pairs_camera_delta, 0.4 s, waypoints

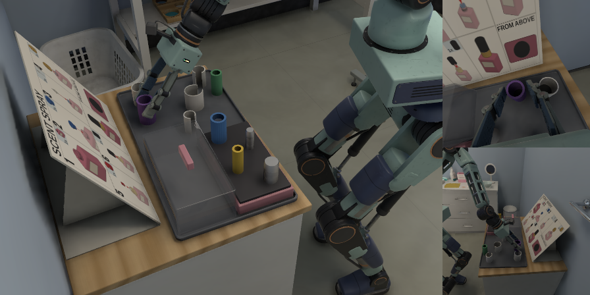R -181 -110 1191, -55 75 37, -40 -63 67, 54. Camera 803, -3 -72 -69

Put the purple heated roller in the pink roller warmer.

position x=+0 y=+0 z=+0 grip=-20
